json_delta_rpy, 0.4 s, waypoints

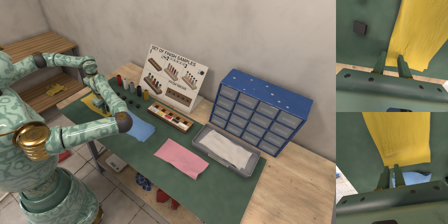R 463 -123 45, 0 0 -100, 100 -1 0, 13. L 550 74 31, 0 0 -100, -100 1 0, 29. Base. Camera 17 -861 884, 57 39 -72, 60 -80 5

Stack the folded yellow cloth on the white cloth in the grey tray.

{"right": {"position": {"x": 54.5, "y": 20.6, "z": 14.9}, "rotation": {"roll": 0.0, "pitch": 0.4, "yaw": 0.1}, "grip": 0.27}, "left": {"position": {"x": 3.1, "y": -0.9, "z": 5.3}, "rotation": {"roll": 0.2, "pitch": -0.3, "yaw": 0.4}, "grip": 0.29}, "base": {"forward": 0.0, "left": 0.1, "turn_left": 0.0}}
